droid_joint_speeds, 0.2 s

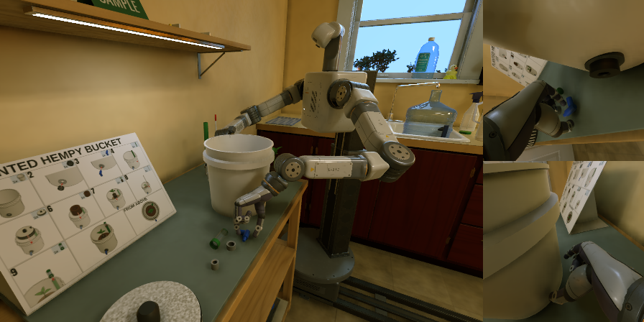R joints 65 0 -83 58 79 -29 41, 595 234 70, -28 63 -72, 91 41 0, 54, tips 15 0 125, 15 94 125, 6 44 74, -10 40 66, -21 39 59. L joints 8 59 -7 90 52 -50 -25, 559 531 35, 17 38 -91, -91 40 0, 21, tips 15 -21 125, 15 -70 126, 6 -43 74, -10 -40 66, -22 -39 60. Torso joints 705. Base. Camera 682 1088 456, -18 -92 -34, -98 19 1

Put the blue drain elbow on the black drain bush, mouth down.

[0.00, 0.00, 0.00, 0.00, 0.00, 0.00, 0.00, 0.43, 0.000, 0.000, 0.000, 0.000, 0.000, 0.000, 0.000, 0.000, 0.000, 0.000, 0.000, 0.000, 0.000, 0.000, 0.000, -0.01, -0.03, -0.02, -0.06, -0.01, 0.06, -0.04, 0.86, 0.001, -0.021, 0.000, 0.000, 0.020, 0.000, 0.000, 0.000, 0.000, 0.000, 0.000, 0.000, 0.000, 0.000, 0.000, 0.000, 0.000, 0.000, 0.00]
